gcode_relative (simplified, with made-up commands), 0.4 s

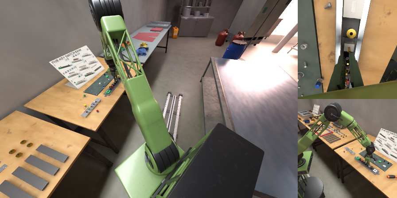R 865 -185 29, 1 0 -100, -64 -76 -1, 11. Base. Camera -2 141 676, 50 -46 -74, -68 -74 0

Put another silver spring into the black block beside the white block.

G91 G1 X0.0 Y0.0 Z0.0 A0.0 B0.0 C0.0 S22.0
